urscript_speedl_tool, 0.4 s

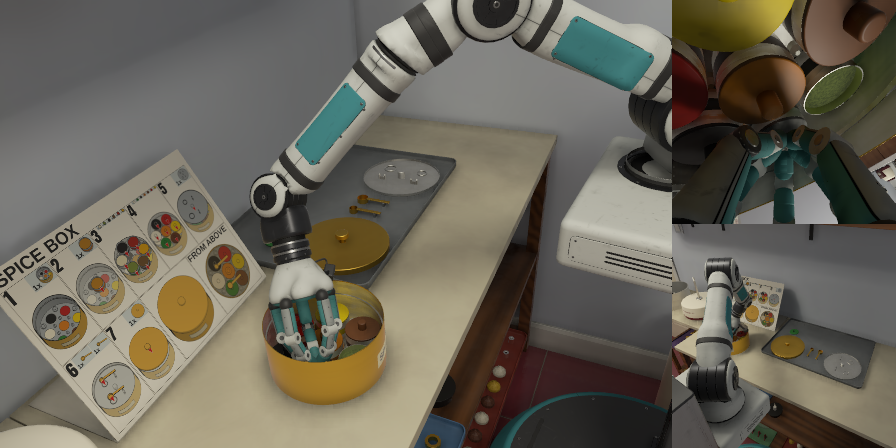R -87 646 655, 16 81 -56, 17 -58 -80, 7, tips 0 -8 146, 10 1 146, 7 11 146, -9 12 145, -11 -2 147. Base. Camera 708, -5 53 85, 100 9 0

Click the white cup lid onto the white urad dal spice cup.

speedl(in_tool([0.000, 0.016, -0.030, 0.00, 0.00, 0.00]), a=5)
rq_move(240)
set_thumb([0.000, -0.009, -0.001])
set_index([0.012, 0.000, 0.004])
set_middle([0.003, 0.004, 0.000])
set_ring([-0.002, 0.005, 0.000])
set_little([-0.013, -0.003, 0.004])
set_base([0.000, 0.000, 0.000])
